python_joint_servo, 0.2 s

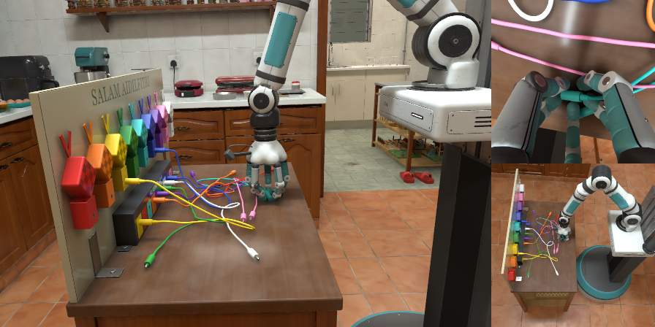R joints 7 39 123 6 20 118, 469 -39 815, -2 4 -100, -65 -76 -1, 27, tips 0 -21 147, 21 -7 147, 13 18 146, -13 17 147, -23 -7 147. Torso joints 722. Base. Camera 515 908 1184, 1 -96 -28, -100 0 -4
arm.servo_j([0.118, 0.681, 2.141, 0.100, 0.345, 2.067])
arm.gripper.move(0.027)
arm.move_thumb(0.000, -0.021, 0.147)
arm.move_index(0.021, -0.007, 0.147)
arm.move_middle(0.013, 0.018, 0.146)
arm.move_ring(-0.013, 0.017, 0.147)
arm.move_little(-0.023, -0.007, 0.147)
torso.move(0.722)
base.move(0.000, 0.000, 0.000)

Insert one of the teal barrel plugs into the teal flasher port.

arm.servo_j([0.112, 0.678, 2.147, 0.099, 0.344, 2.074])
arm.gripper.move(0.018)
arm.move_thumb(0.000, -0.015, 0.147)
arm.move_index(0.016, -0.006, 0.147)
arm.move_middle(0.010, 0.014, 0.146)
arm.move_ring(-0.010, 0.012, 0.147)
